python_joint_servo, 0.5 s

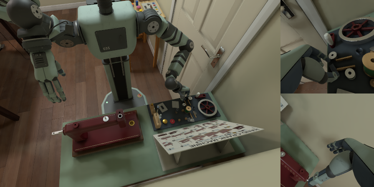R joints 161 38 65 111 77 -23 -21, 437 -184 478, 0 0 -100, 100 0 0, 81, tips 13 -10 103, 18 89 104, 3 90 105, -11 90 102. L joints 4 57 137 119 -34 114 -50, 356 393 32, 32 14 -94, 40 -92 0, 19, tips 13 -17 104, 12 -62 105, 5 -37 62, -8 -34 55. Torso joints 784. Base. Camera 750 -7 849, -52 13 -85, 24 97 0
right.servo_j([2.810, 0.665, 1.127, 1.937, 1.352, -0.407, -0.358])
right.gripper.move(0.081)
right.move_thumb(0.013, -0.010, 0.103)
right.move_index(0.018, 0.089, 0.104)
right.move_middle(0.003, 0.090, 0.105)
right.move_ring(-0.011, 0.090, 0.102)
left.servo_j([0.077, 0.996, 2.388, 2.079, -0.588, 1.986, -0.867])
left.gripper.move(0.019)
left.move_thumb(0.013, -0.017, 0.104)
left.move_index(0.012, -0.062, 0.105)
left.move_middle(0.005, -0.037, 0.062)
left.move_ring(-0.008, -0.034, 0.055)
torso.move(0.784)
base.move(0.000, 0.000, 0.000)

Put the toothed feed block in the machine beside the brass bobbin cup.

left.servo_j([0.125, 1.004, 2.292, 2.047, -0.668, 1.967, -0.889])
left.move_thumb(0.013, -0.016, 0.105)
left.move_middle(0.005, -0.036, 0.063)
